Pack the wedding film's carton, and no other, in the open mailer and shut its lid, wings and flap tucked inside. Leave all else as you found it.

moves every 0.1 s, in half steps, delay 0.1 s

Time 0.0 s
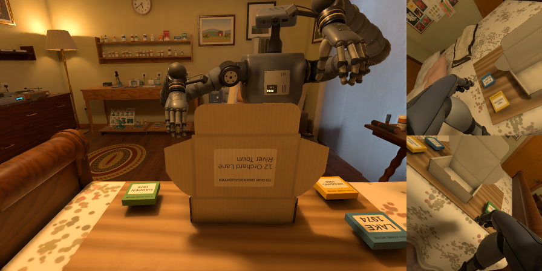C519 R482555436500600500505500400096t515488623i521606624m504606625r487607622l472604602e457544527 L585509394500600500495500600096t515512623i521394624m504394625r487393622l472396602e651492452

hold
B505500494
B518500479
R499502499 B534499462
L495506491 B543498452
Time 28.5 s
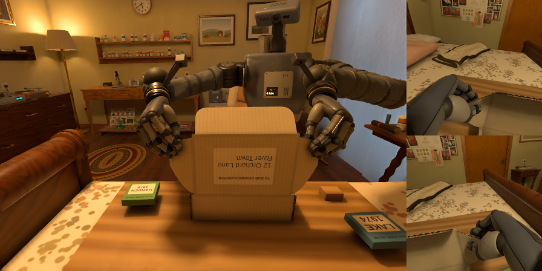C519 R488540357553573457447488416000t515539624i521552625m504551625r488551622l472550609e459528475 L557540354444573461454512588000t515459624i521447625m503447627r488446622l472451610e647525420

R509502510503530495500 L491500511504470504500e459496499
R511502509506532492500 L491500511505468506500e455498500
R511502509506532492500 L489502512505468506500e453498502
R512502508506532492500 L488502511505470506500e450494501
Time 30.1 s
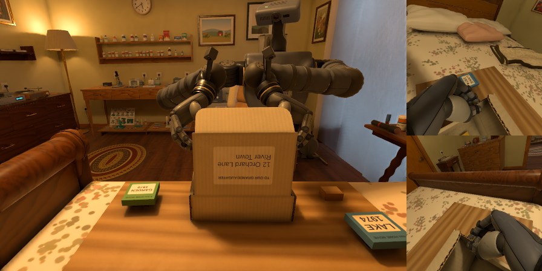C519 R496541364522564426403516484000t515538624i521552624m504551625r488550621l472550609e467532466 L549541362472564429404484523000t515460625i520448625m502447626r488448622l472451610e612515425

R509516522478512490500 L493518522477490510500e494550505
R506520527475506496500e482526534 L496522528473496506500e502584509
R504524526472502498500e479522543 L497524527471500504500e505590512
R503526524469498501500t502524489i499491496 L499526525470502503500e509584516
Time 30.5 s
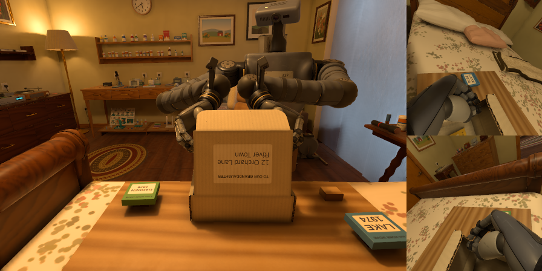C519 R497543369519548414402516487000t515538624i521551624m504551625r488550621l472550609e464537473 L549544367474548416404484521000t515460625i520447625m503447626r488448622l472451610e612528427

R503530524470494503500 L501530526469504501500e513582518
R500532521471494504500e489534550 L502532523467506500500e514576519
R499534520470494505500e496544549 L502534520468506497500e513572523
R500534518471496507500e503548546 L503534519471504494500e510566526
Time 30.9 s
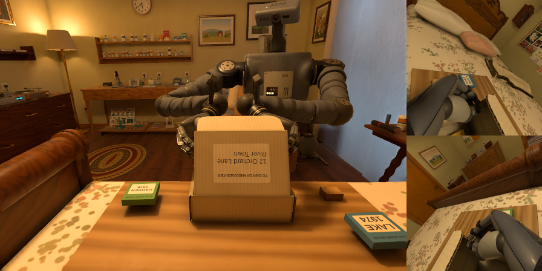C519 R496548374521528406402509481000t515538624i521552624m504551625r488550621l472550609e461544484 L549548372472528408404491526000t515460625i520448625m503447626r488448622l472451610e615544431

R499534517473498508500e509550540 L503534516472502493500t503473488i500511496m502512494e507562529
R498528513477500507500e511542530 L504528513475502493500e506550527
R500524508483500508500e510532523 L504522510482502495500e506540522
R500514503e506518513 L501514504490502498500
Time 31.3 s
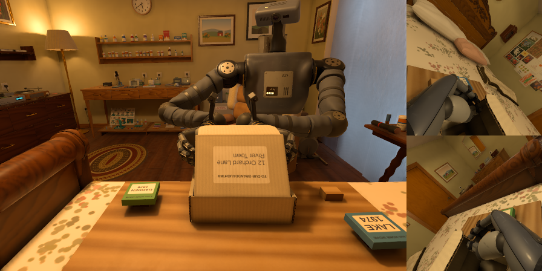C519 R496553378520512403402499480000t515539624i521552624m504551625r488550621l472550609e463553491 L550553375472512405404501528000t515460625i520447625m502448626r488448622l472451610e616554436

hold
hold
Rm501491496
R500504497500500500500t502518493i499493497m500493497r500498499
R501504499t500506498i500498499m500498499r500499500 L501504499500500500500
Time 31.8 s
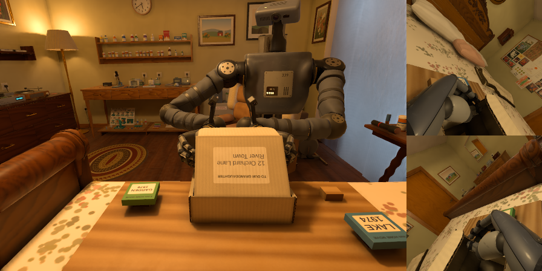C519 R496553378520511403402498480000t515539624i521552624m505551625r488550621l472550609e463553491 L550553376472511405404501528000t515460625i520447625m502448626r488448622l472451610e616555437

R500504500499500499500t500499500i500501500m500501500r500501500l500501500e505514506 L500504500t502473488m503513493r500503499
R500504500t500498500i500502500m500502500r500502500l500503500e508520509 L500504500499500499500
R501504504497500500500t500497500i500503500m500503500r500504500l500504500e506518510 L500504500e500512506
R500502524t500496500i500504500m500504500r500505500l500505500e503516527 Lm501512494
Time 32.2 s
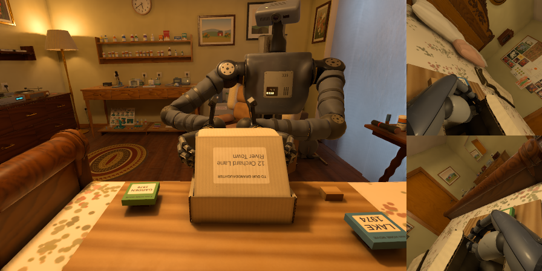C519 R496554378520510403402499480002t516536624i521554625m504553625r487552622l472551609e464557493 L550554376472510404404502528000t515460625i520447625m504448626r488448622l472451610e616556437

R499500547500498500500t500489500i500514500m500514500r500514500l499517500e499516549
R492494558504494504500t500482500i500521500m500521499r500524500l500524500e488504564
R484488554509490510500t500482500i500520501m500521500r501518500l500522501e477484564
R478482536516484515500r500512500l501514500e470464554
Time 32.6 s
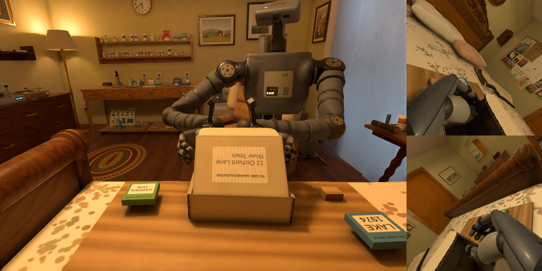C519 R495553388523512403403497477033t515523624i521571625m504571625r487571622l472572609e462557505 L550554376472510404404502528000t515460625i520448625m504448626r487448622l472451610e616557437

R476476516520480520500r500506500l501507500e467450541
R475474509521478521500e463432530
R477474507523478520500
R477474507523478520500
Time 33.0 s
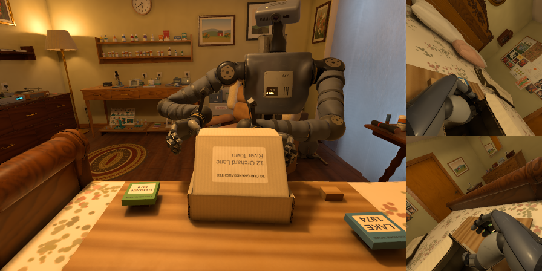C519 R491549392534530411409488461050t515514624i521579626m504579625r488580622l473582610e454543512 L550554376472510404404502528000t515460625i520448625m504448626r487448622l472451610e616557437

R476474506521476521500
R474476507521476521500
R476476506523478520500
R478476506524478521500
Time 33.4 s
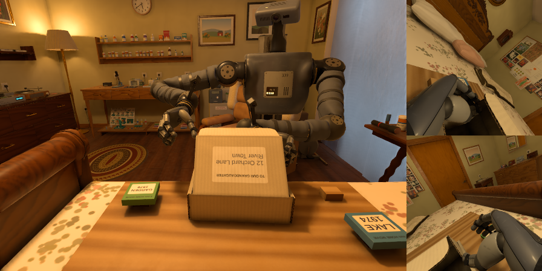C519 R486545394542550424419483444050t515514624i521579626m504579625r488580622l473582610e449522516 L550554376472510404404502528000t515460625i520448625m504448626r487448622l472451610e616557437

R484476503523478520500
R503472495521478521500 L500502500
R525472486521478521500
R544474480523478520500
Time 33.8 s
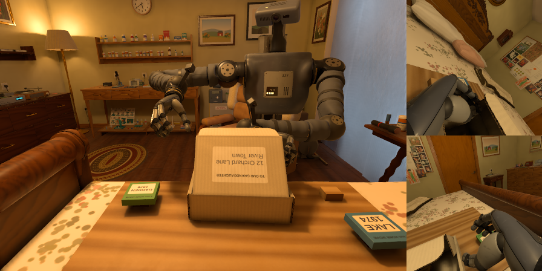C519 R485540395544568441432482429050t515514624i521579626m504579625r488580622l473582610e449522513 L550554376472510404404502528000t515460625i520448625m504448626r487448622l472451610e616557437

R552476477524476521500
R557474476523476523500
R555474475521476521500
R555474475523478520500
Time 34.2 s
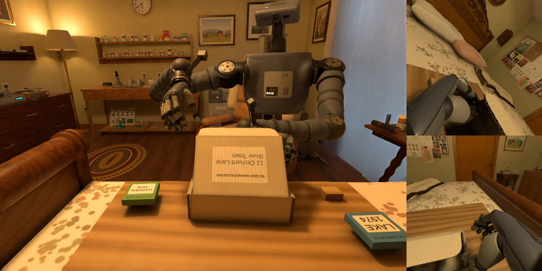C519 R496534391541582461448486416050t515514624i521579626m504579625r488580622l473582610e453532493 L550554376472510404404502528000t515460625i520448625m504448626r487448622l472451610e616557437

R555474475523478523500
R557472476521476521500
R557474476523476520500
R555474475521478521500e545456415
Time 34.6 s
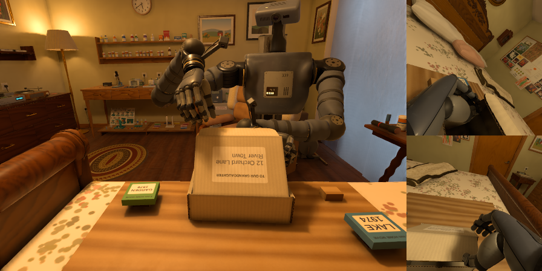C519 R507529386532593482465494407050t515514624i521579626m504579625r488580622l473582610e462529471 L550554376472510404404502528000t515460625i520448625m504448626r487448622l472451610e616557438

R558476475521478521500e545454425 Li500510496
R561488478521478521500
R565502477520480520500
R571516477519480518500
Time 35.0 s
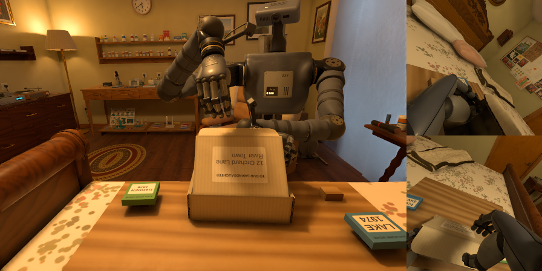C519 R519526382519598503481506402050t515514624i521579626m504579625r488580622l473582610e474521455 L550554376472510404404502528000t515460625i521448625m504448626r487448622l472451610e616557438

R575528479519480518500
R573534480517482517500
R566536481516484515500
R543538488509490510500
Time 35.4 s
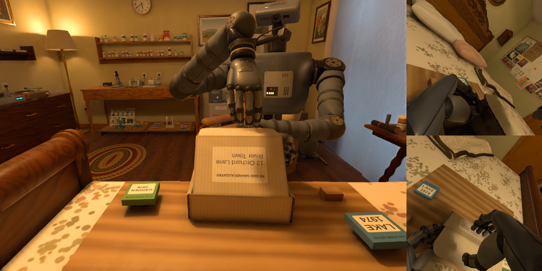C519 R534532378504598518493518402050t515514624i521579626m504579625r488580622l473582610e487518444 L550554376472510404404502528000t515460625i521448625m504448626r487448622l472451610e616557438

R517538495
R501524499500500500500
hold
hold
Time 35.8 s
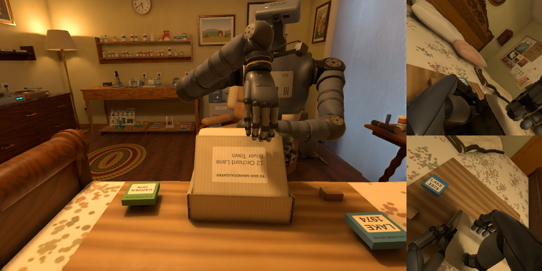C519 R538538377500598521496521402050t515514624i521579626m504579625r488580622l473582610e489520444 L550554376472510404404502528000t515460625i521448625m504448626r487448622l472451610e616557438

R501500501
hold
Lt501479491i499507497m501509495
R500506503500502500500 Lt500493498i500502499m500503499r500501500
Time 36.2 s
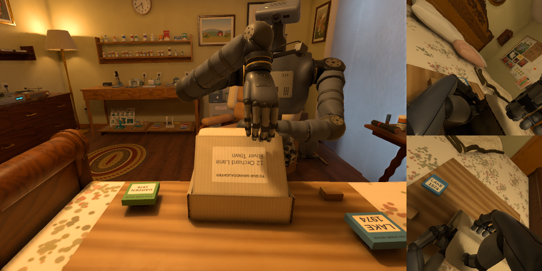C519 R538538377501598521496521402050t515514624i521579626m504579625r488580622l473582610e489520444 L550554376472510404404502528000t515460625i521448625m504448626r487448622l472451610e616557438

R500512506500504500500 Lt500501500i500499500m500499500r500499500l500499500
R500514506500504500500 Lt500502500i500498500m500498500r500498500l500497500
R500514506500504500500 L500500503t500503500i500497500m500497500r500496500l500496500
L504500526499500501500t500504500i500496500m500496500r500495500l500495500
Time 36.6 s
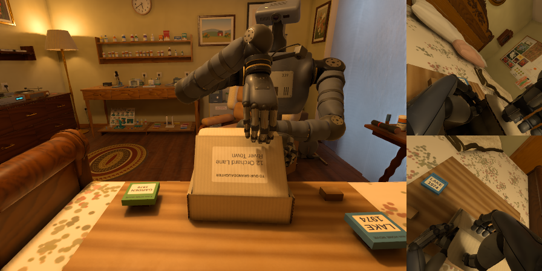C519 R538540378501598521493521402050t515514624i521579626m504579625r488580622l473582610e488522444 L550554376472510405404502528002t515463625i521446625m504446626r487446622l473449610e616557438

R500504503 L510500547499502501500t500510499i500488500m500488499r500489500l500485500
L522498555500508497500t500517499i500481500m500487498r500485499l500480500
Rt499500500 L533498549505516493500t500522499i500476500m500477499r500476499l499478501
L544500528506524489500t500525500i500474500m500475500r500473500l499476500e582532502
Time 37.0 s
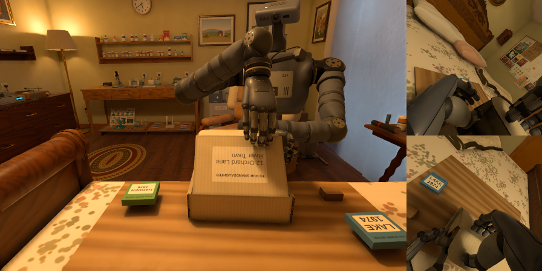C519 R538541379501598521492521402050t515514624i521579626m504580625r488580622l473582610e488522445 L553554385468511406405503532029t515475624i522430625m504433625r487433622l473431610e623561438

L551498509506530486500t500526500i499474500m500472501r500477501l500477497e599540511
L555498499505534485500t500525499i500476499m500474500r500474500l501482495e607538517
R501504501 L552498499506536486500t500517498i500485498l501487495e606530523
R500504503497500500500 L550498499506534486500m500491499l500492496e605518524
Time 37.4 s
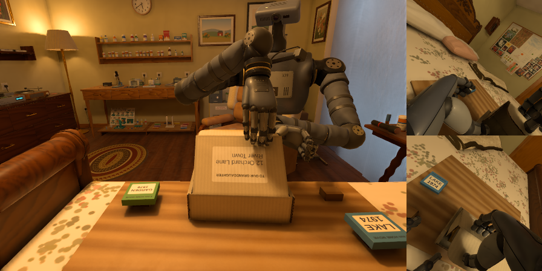C519 R538541379501598521492521403050t515514624i521579626m504580625r488580622l473582610e488523445 L563554388449520416416510554094t515508624i521398625m504399626r487399623l472404607e645568441

R500506503t500501501 L546496494505534485500l499493496
R500506503 L535500488505534485500
R501508504i499501500 L521502479506536486500
R500508503497500500500t500501500 L507502469506536486500
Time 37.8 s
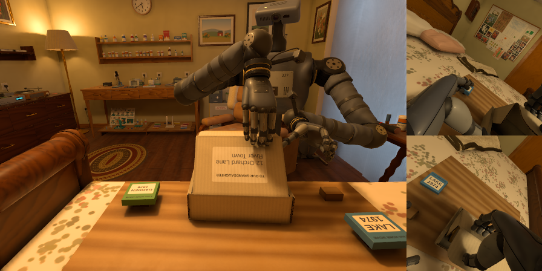C519 R538542379501598519492519402050t515514625i521579626m504580625r488580622l473582610e487523445 L571555387432530433434515574096t515512623i521394624m504394625r487393622l472396602e665565442

R500506503 L498504464508534485500
R500504503t500501499m499499501 L495506461508534485500e546448480
L494506460508534485500e542442478
L495506461508534485500e535442479
